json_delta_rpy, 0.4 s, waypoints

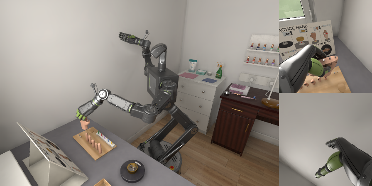R 275 -281 672, 88 39 27, 37 -92 13, 96, tips 15 -12 123, 21 106 124, 4 106 125, -13 107 122, -28 104 102. L 659 219 228, 30 -48 -82, -85 -52 -1, 20, tips 16 -29 124, 20 -64 126, 3 -64 125, -13 -63 121, -28 -60 109. Base. Camera 536 1161 789, -25 -87 -42, -96 27 1

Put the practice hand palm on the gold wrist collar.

{"right": {"position": {"x": -0.9, "y": 1.5, "z": 0.4}}, "left": {"position": {"x": -102.3, "y": 130.2, "z": -11.3}, "rotation": {"roll": 0.1, "pitch": -0.1, "yaw": 1.2}, "grip": 0.06, "thumb": {"thumb_x": 2.5, "thumb_y": -34.0, "thumb_z": -14.1}, "index": {"index_x": 0.0, "index_y": 20.6, "index_z": -7.6}, "middle": {"middle_x": 0.7, "middle_y": 8.9, "middle_z": -3.6}, "ring": {"ring_x": 0.5, "ring_y": 3.3, "ring_z": -0.9}, "little": {"little_x": 0.1, "little_y": 0.0, "little_z": 0.0}}, "base": {"forward": 0.0, "left": 0.1, "turn_left": 0.0}}
